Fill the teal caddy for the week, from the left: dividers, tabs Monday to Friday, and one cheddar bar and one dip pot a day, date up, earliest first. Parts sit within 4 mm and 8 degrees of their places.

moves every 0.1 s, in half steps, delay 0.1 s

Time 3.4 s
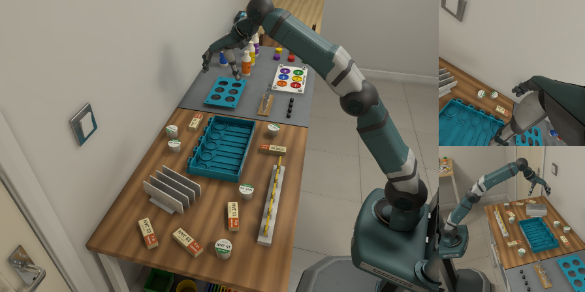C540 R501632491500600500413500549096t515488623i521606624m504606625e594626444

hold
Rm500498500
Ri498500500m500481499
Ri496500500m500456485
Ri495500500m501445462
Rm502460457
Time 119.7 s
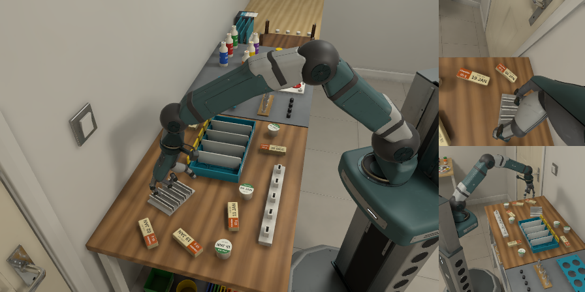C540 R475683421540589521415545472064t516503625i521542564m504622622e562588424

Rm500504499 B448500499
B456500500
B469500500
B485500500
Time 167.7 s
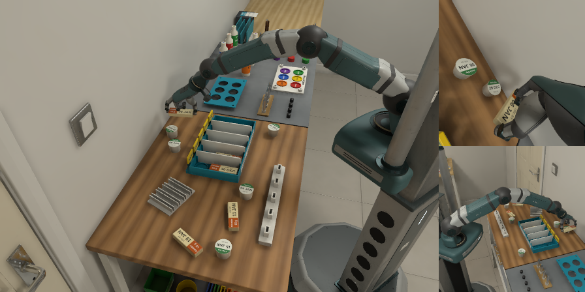C540 R466692527502598518400501505057t516507624i521542564m504617624e573602495

R586486436489508501500
R587494434489508501500
R589498433489506501500
R591500432489506501500
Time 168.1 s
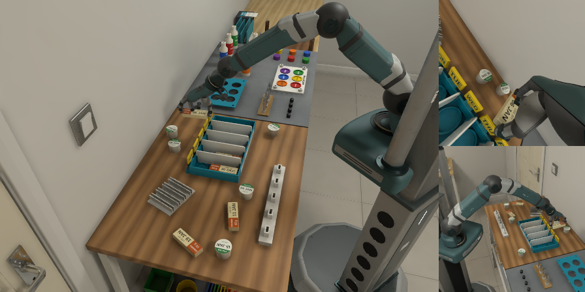C540 R483689514501599512400500510057t516507624i521542564m504617624e584586489

R591500432489506501500
R588502431488506499500
R580512438488506499500
R569524446489506501500
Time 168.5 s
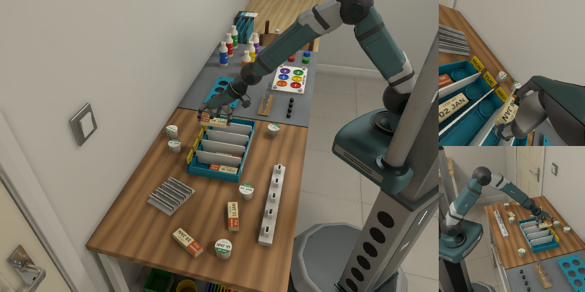C540 R502689500500600504401499514057t516507624i521542564m504617624e595576484

R541534467
R518534486
R501524497499500498500
R499508498499500498500
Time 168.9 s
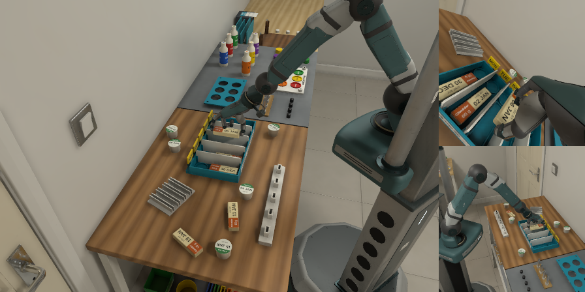C540 R509696494500600501401499516057t516507624i521542564m504617624e594576483

hold
R500498500
hold
hold
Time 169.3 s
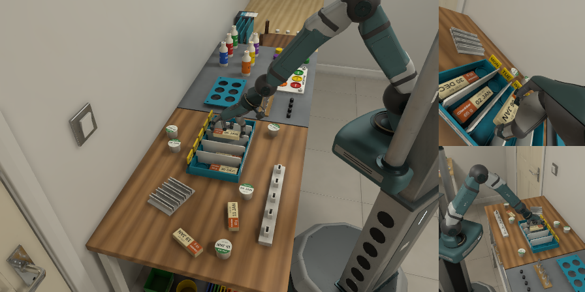C540 R509696494500600500401500516057t516507624i521542564m504617624e594576483

R500512500500500504500
R501524497501500506500
R501538497501500506500
R500544500
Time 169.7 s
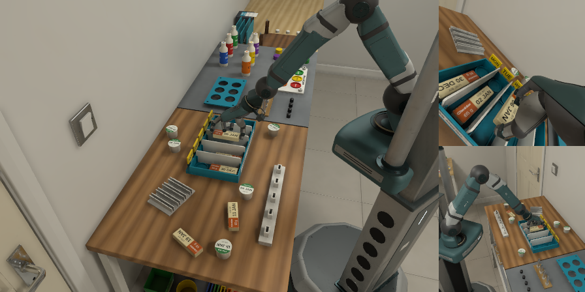C540 R509699494498600501401497516057t516507624i521542564m504617624e592578483

R500548500
R500544500
R502532499
R502520499
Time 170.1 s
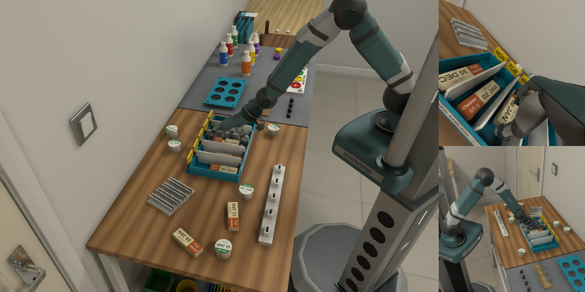C540 R509709494497600501401496516057t516507624i521542564m504617624e586583484

hold
R500502500
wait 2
Rt500490500m500511496
Rt501487500m500514494
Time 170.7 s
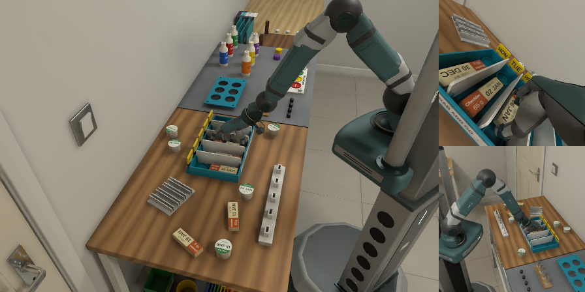C540 R509711494496600501401496516058t516507624i521542564m504617624e585584484

Rt502487499m500515493
Rt500497500m500505498
Rt499504500m500498501
Rt499507501m500496502
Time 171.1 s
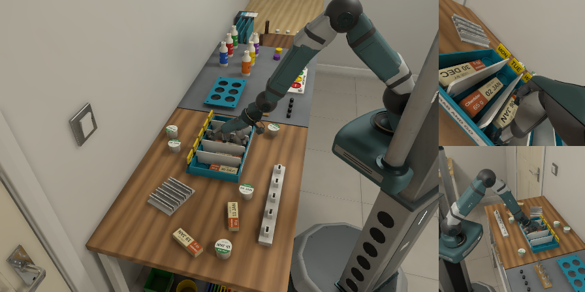C540 R509711494496600501401496516076t517495624i521542564m504631619e585584484

Rt499506500
hold
Rt500502500m500499501
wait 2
R498494501499500489500
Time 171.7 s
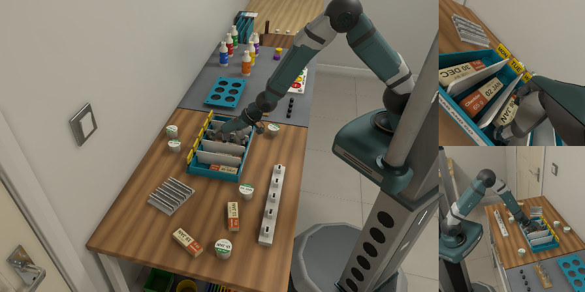C540 R509711494496600501401496516067t516502624i521542564m504627621e585584484

R496486502497500477500
R494478501495500469500
R494476501493500465500
R502480499494500471500
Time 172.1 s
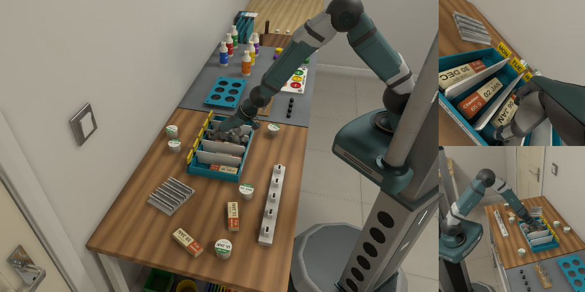C540 R509708494513599498402513516067t516503624i521542564m504627621e586583484

R511488499498500483500
R517494498499500494500
R519498497
R518500495
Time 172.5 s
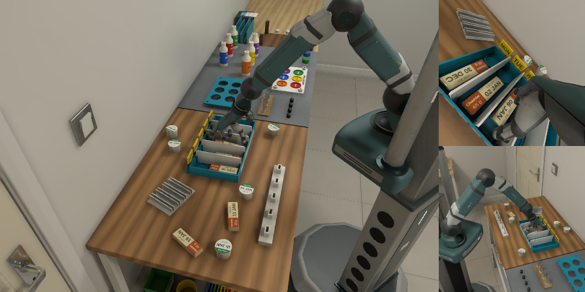C540 R511705493524597496404524516067t516503624i521542564m504627621e587582484

R518500495
R518500495
R514500497
R509500500
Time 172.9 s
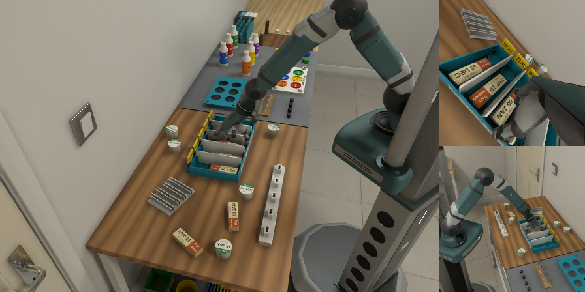C540 R515705492523597496404524516067t516503624i521542564m504627621e588581484

hold
R500498500
hold
hold
hold
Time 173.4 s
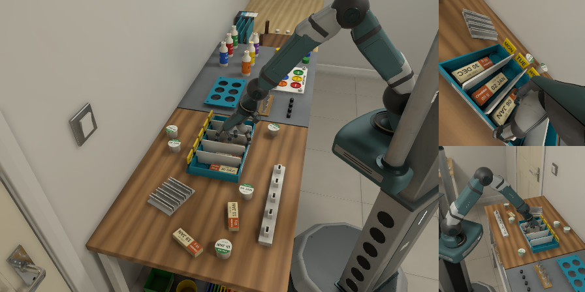C540 R516705492523597496404524516067t516503624i521542564m504627621e589581484

R496494502
R492484502
R494458501
R498432496
R500416478501494502500
